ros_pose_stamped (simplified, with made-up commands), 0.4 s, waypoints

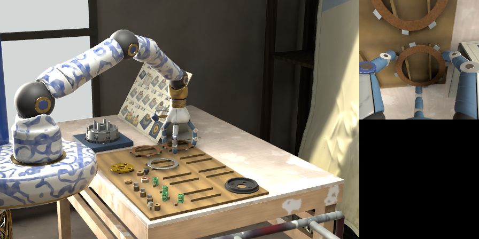R 549 341 23, 0 1 -100, 35 94 1, 108, tips 0 -63 147, 53 30 146, -55 31 147. Base. Camera 144 -1590 708, 20 94 -29, 98 -21 1
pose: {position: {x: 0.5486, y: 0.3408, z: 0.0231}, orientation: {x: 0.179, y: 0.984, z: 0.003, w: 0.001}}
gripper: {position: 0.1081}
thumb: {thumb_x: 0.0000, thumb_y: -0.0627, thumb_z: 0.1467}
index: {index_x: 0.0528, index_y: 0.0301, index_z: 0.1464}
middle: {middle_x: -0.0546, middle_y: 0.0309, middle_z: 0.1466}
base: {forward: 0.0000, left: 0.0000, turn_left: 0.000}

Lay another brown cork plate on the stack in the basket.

pose: {position: {x: 0.5486, y: 0.3409, z: 0.0370}, orientation: {x: 0.179, y: 0.984, z: 0.003, w: 0.001}}
gripper: {position: 0.0931}
thumb: {thumb_x: 0.0000, thumb_y: -0.0588, thumb_z: 0.1467}
index: {index_x: 0.0460, index_y: 0.0265, index_z: 0.1467}
middle: {middle_x: -0.0483, middle_y: 0.0276, middle_z: 0.1467}
base: {forward: -0.0001, left: 0.0000, turn_left: 0.000}
